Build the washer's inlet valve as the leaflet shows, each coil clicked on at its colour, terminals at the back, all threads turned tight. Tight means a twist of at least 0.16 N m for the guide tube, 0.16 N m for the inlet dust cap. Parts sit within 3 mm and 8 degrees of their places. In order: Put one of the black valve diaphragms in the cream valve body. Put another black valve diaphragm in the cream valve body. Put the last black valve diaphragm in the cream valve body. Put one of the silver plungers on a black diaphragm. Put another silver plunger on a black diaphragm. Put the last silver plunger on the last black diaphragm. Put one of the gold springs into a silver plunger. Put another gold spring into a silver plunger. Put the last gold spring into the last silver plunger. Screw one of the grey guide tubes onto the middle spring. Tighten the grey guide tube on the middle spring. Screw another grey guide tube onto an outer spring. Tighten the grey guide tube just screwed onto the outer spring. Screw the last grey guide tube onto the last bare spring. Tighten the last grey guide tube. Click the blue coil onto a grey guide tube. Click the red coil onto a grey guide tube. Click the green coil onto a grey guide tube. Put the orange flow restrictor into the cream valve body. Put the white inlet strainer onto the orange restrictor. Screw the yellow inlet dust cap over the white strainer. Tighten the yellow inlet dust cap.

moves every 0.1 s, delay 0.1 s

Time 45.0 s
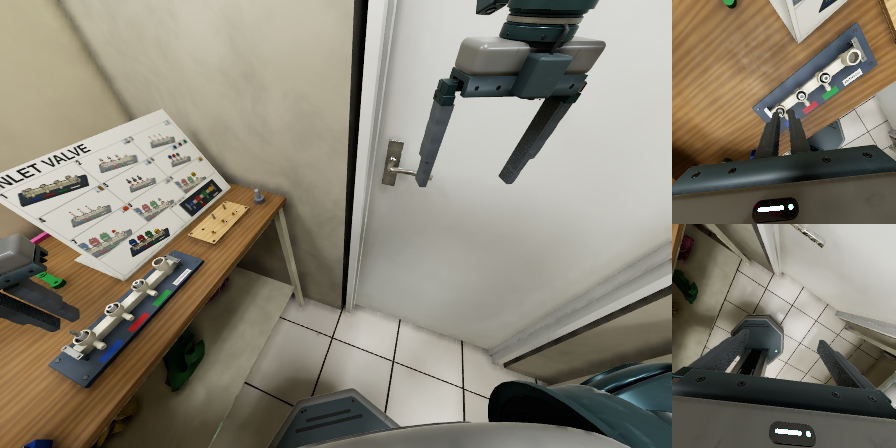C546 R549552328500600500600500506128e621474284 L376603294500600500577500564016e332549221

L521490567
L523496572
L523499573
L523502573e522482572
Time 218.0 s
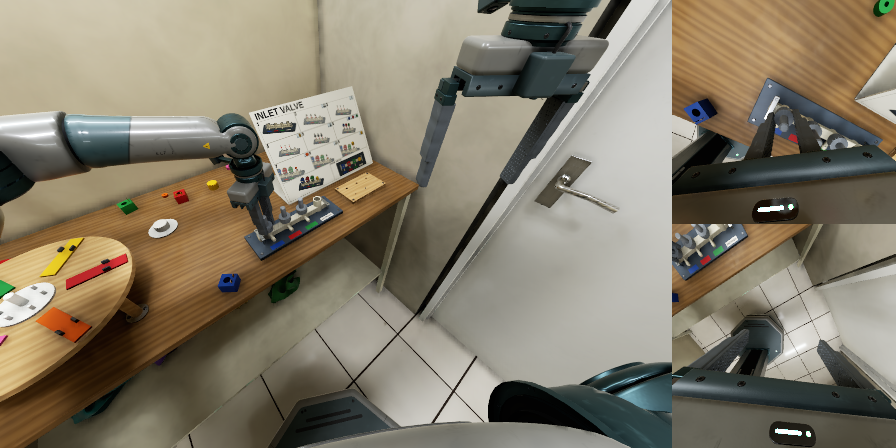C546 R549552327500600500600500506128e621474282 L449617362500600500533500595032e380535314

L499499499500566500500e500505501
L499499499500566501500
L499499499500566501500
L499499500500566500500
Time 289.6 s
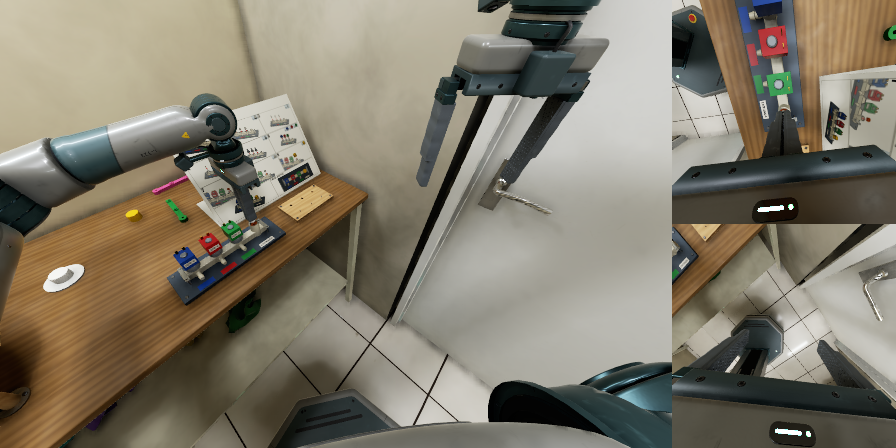C546 R549551327500600500600500506128e621474282 L439609364500600500425500566002e374550311

L500511499
L500511500
L500508499
L499503499
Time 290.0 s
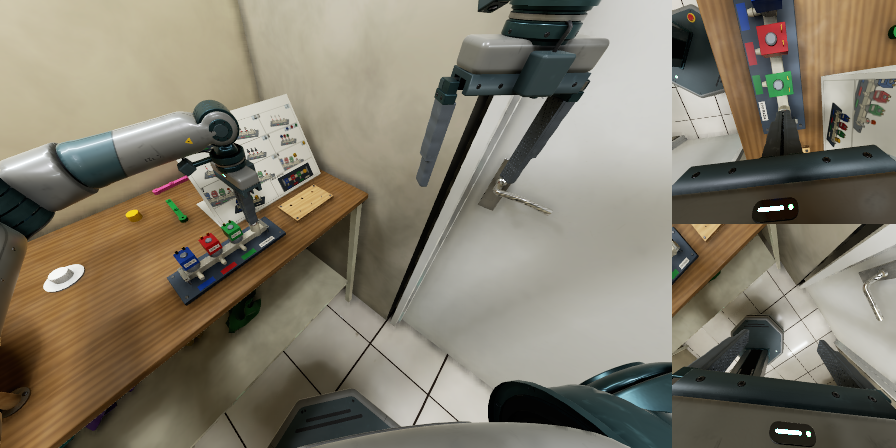C546 R549551327500600500600500506128e621474282 L439612364500600500425500566002e374553311

hold
hold
hold
L500499499500500500510
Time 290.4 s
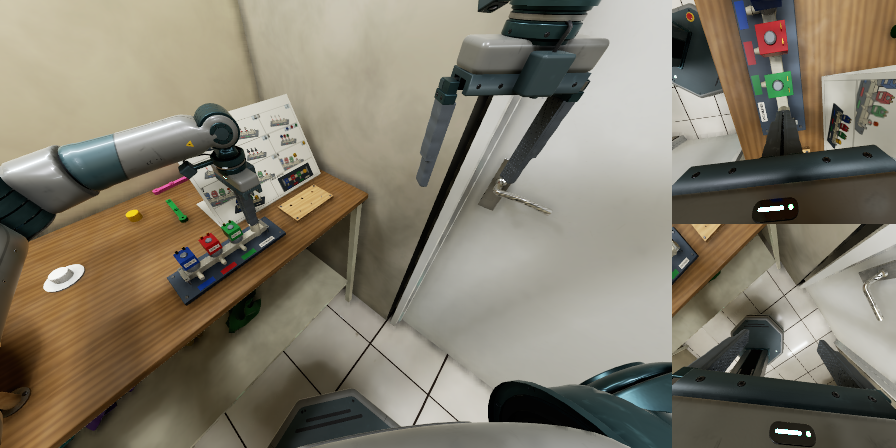C546 R549551327500600500600500506128e621474283 L439613364500600500425500566002e373553311

hold
hold
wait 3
L500494499
L499487499
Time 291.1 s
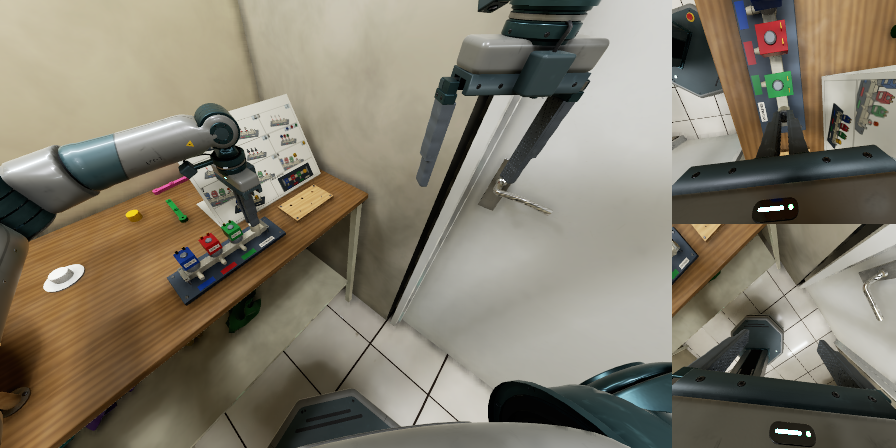C546 R549551327500600500600500506128e621474283 L439613364500600500425500566012e373553311

L494475501500496500500
L486466502500490500538
L469463503500481500500
L452467502500474500500
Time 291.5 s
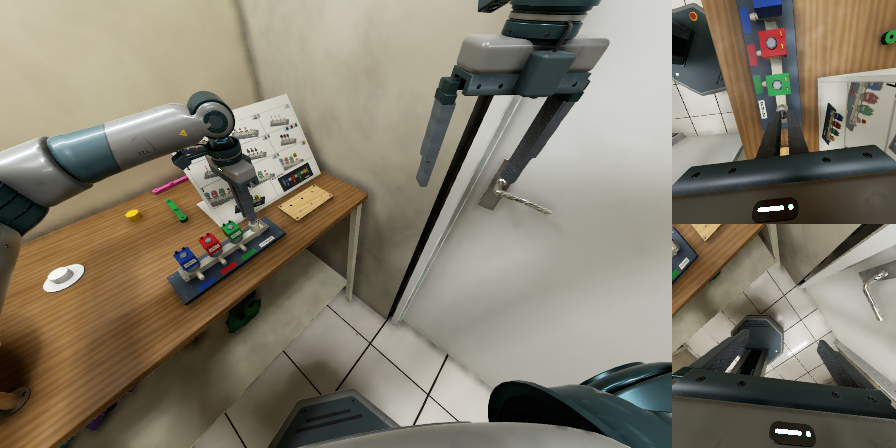C546 R549551327500600500600500506128e621474282 L436604365500600500421500561033e372547310

L437475501500470500500
L429482501500469500500
L426489502500472500500e471494471
L425493505500476500500
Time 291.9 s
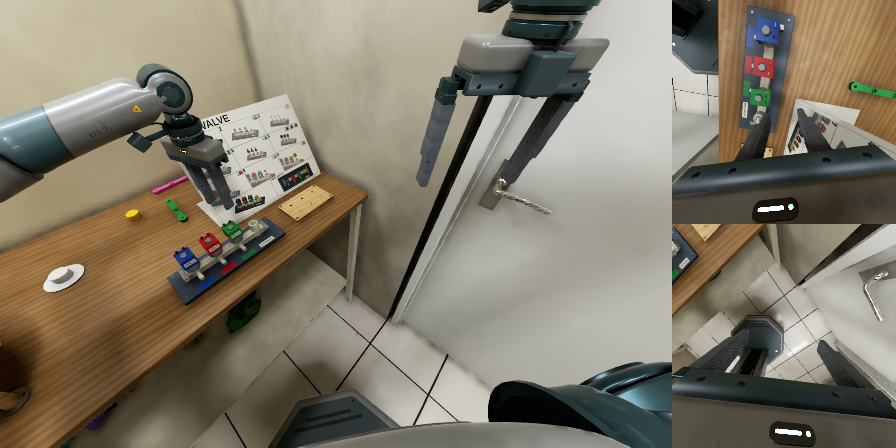C546 R549551327500600500600500506128e621474283 L415596366500600500405500530050e361544300

L425496508501480501500
L426499511501482501500
L426503514500483501500
L427506516500484501500
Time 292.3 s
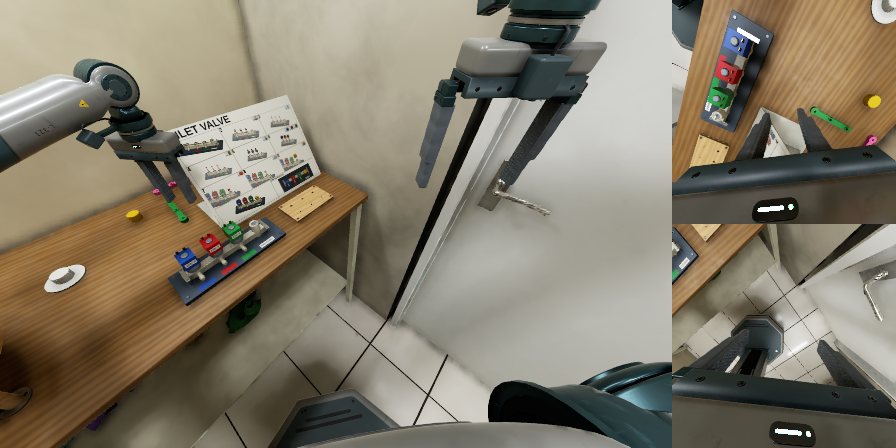C546 R549552327500600500600500506128e621474283 L389596369500600500400500505050e355545292

L428511517500485501500
L429514517501485501500
L429517517501486501500
L430520518501487501500
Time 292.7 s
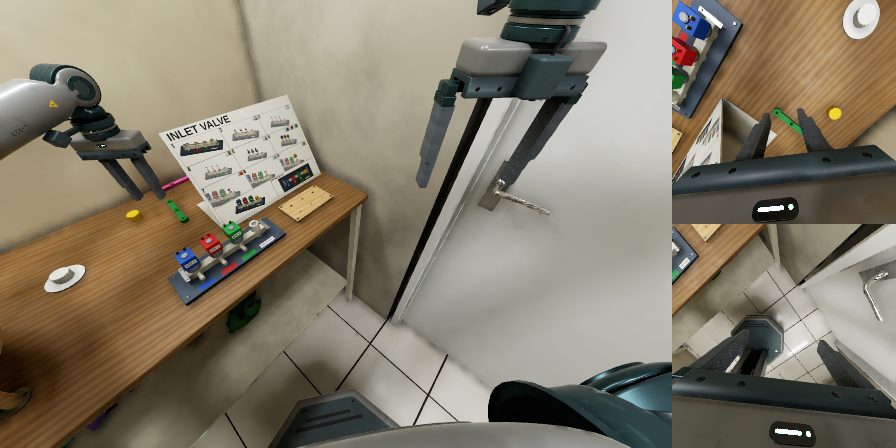C546 R549552327500600500600500506128e621474283 L364600375501600499401501486050e355546292

L434525518501488501500
L440529517501489501500
L454531512500491502500
L470531508
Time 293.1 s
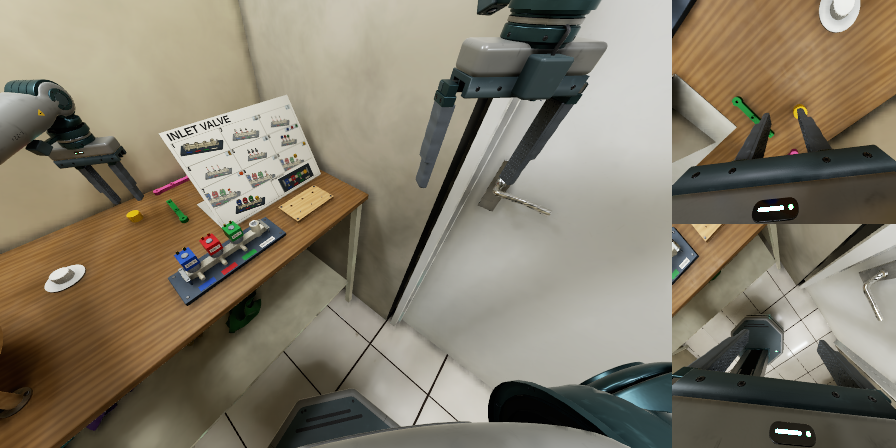C546 R549552327500600500600500506128e621474283 L344607381502600500404502473050e359548298

L486526504501498502500
L495519501
L499511499
hold
